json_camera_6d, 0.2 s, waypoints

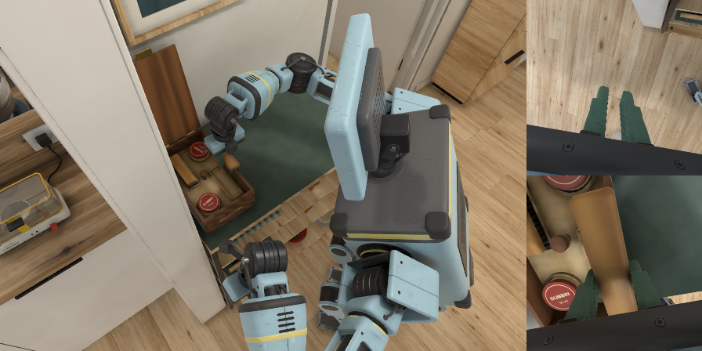R -114 -54 1135, -2 54 84, 80 -50 34, 35. L -62 285 857, -32 59 74, 76 -31 57, 16. Base. Camera 1918, 0 -53 -85
{"right": {"position": [-0.114, -0.054, 1.135], "rotation": [-0.602, -0.680, 0.418, 0.798, -0.500, 0.336], "gripper": 0.035}, "left": {"position": [-0.062, 0.285, 0.857], "rotation": [-0.563, -0.748, 0.352, 0.764, -0.308, 0.567], "gripper": 0.016}, "base": [0.000, 0.000, 0.000]}

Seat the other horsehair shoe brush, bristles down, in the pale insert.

{"right": {"position": [-0.113, -0.017, 1.119], "rotation": [-0.608, -0.676, 0.416, 0.794, -0.508, 0.334], "gripper": 0.001}, "left": {"position": [-0.062, 0.285, 0.857], "rotation": [-0.563, -0.748, 0.351, 0.764, -0.309, 0.567], "gripper": 0.016}, "base": [0.000, 0.000, 0.000]}
